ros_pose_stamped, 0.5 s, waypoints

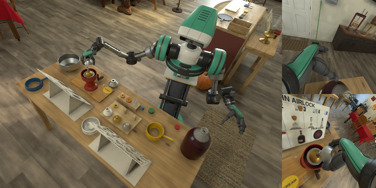R 246 -744 266, 1 1 -100, 26 -97 0, 60, tips 15 7 125, 24 84 125, 6 81 125, -10 41 62, -21 40 56. L 498 353 340, 79 -14 -59, -17 -99 0, 96, tips 15 12 123, 21 -106 124, 4 -106 125, -13 -107 122, -28 -104 102. Base. Camera 1197 -58 1182, -65 -15 -74, -32 94 9
right_pose: {position: {x: 0.2465, y: -0.7438, z: 0.2661}, orientation: {x: -0.991, y: -0.131, z: -0.005, w: 0.002}}
right_gripper: {position: 0.0601}
right_thumb: {thumb_x: 0.0153, thumb_y: 0.0073, thumb_z: 0.1245}
right_index: {index_x: 0.0242, index_y: 0.0836, index_z: 0.1253}
right_middle: {middle_x: 0.0062, middle_y: 0.0813, middle_z: 0.1255}
right_ring: {ring_x: -0.0097, ring_y: 0.0410, ring_z: 0.0618}
right_little: {little_x: -0.0209, little_y: 0.0401, little_z: 0.0560}
left_pose: {position: {x: 0.4980, y: 0.3528, z: 0.3404}, orientation: {x: 0.889, y: -0.075, z: 0.449, w: 0.040}}
left_gripper: {position: 0.0960}
left_thumb: {thumb_x: 0.0151, thumb_y: 0.0120, thumb_z: 0.1231}
left_index: {index_x: 0.0211, index_y: -0.1057, index_z: 0.1242}
left_middle: {middle_x: 0.0040, middle_y: -0.1062, middle_z: 0.1253}
left_ring: {ring_x: -0.0125, ring_y: -0.1069, ring_z: 0.1215}
left_little: {little_x: -0.0281, little_y: -0.1044, little_z: 0.1022}
base: {forward: 0.0000, left: 0.0000, turn_left: 0.000}

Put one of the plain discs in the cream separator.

right_pose: {position: {x: 0.2420, y: -0.7510, z: 0.2595}, orientation: {x: -0.992, y: -0.130, z: -0.003, w: -0.001}}
right_gripper: {position: 0.0457}
right_thumb: {thumb_x: 0.0158, thumb_y: 0.0103, thumb_z: 0.1246}
right_index: {index_x: 0.0238, index_y: 0.0822, index_z: 0.1254}
right_middle: {middle_x: 0.0062, middle_y: 0.0811, middle_z: 0.1255}
right_ring: {ring_x: -0.0098, ring_y: 0.0411, ring_z: 0.0615}
right_little: {little_x: -0.0210, little_y: 0.0396, little_z: 0.0564}
left_pose: {position: {x: 0.4984, y: 0.3531, z: 0.3405}, orientation: {x: 0.889, y: -0.075, z: 0.449, w: 0.040}}
base: {forward: 0.0001, left: 0.0004, turn_left: 0.000}
